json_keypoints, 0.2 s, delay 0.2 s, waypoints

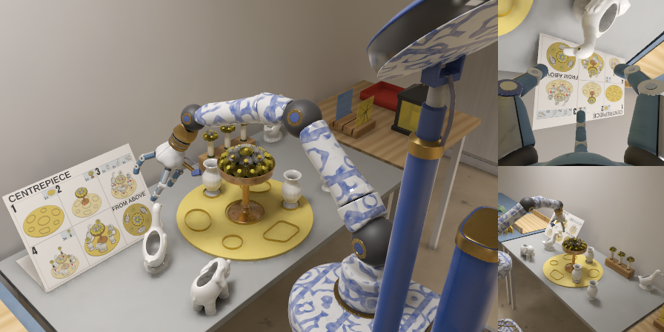R 729 101 242, 37 34 -86, 8 91 40, 110, tips 0 -63 147, 54 31 147, -55 31 147. Base. Camera -336 904 1130, 55 -64 -53, -75 -66 1
{"arm": {"points": [685.1, 59.7, 345.5, 723.8, 41.8, 215.9, 734.5, 160.3, 267.7], "thumb": [0.0, -62.7, 146.8], "index": [54.4, 31.4, 146.6], "middle": [-54.7, 31.4, 146.9]}, "base": [0.0, 0.0, 0.000]}

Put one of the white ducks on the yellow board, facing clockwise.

{"arm": {"points": [686.1, 58.7, 345.7, 724.6, 40.8, 216.0, 735.4, 159.4, 267.9], "thumb": [0.0, -62.6, 146.7], "index": [54.1, 31.9, 146.6], "middle": [-54.9, 31.6, 146.9]}, "base": [-3.9, 9.5, 0.000]}
